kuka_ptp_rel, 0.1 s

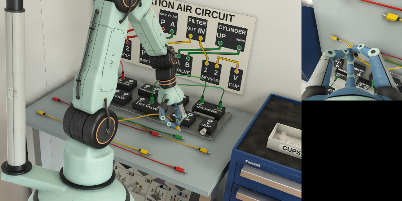R joints 19 6 132 -24 32 -60, 303 -180 104, -1 -27 -96, 48 84 -25, 2, tips 0 -5 142, 11 2 144, -10 1 144. Torso joints 261. Base. Camera -994 -445 934, 84 24 -49, 30 -95 6

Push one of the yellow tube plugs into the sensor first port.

PTP_REL {A1 2.53, A2 -0.58, A3 -0.16, A4 9.46, A5 -0.95, A6 -6.90}
GRIP(12.9)
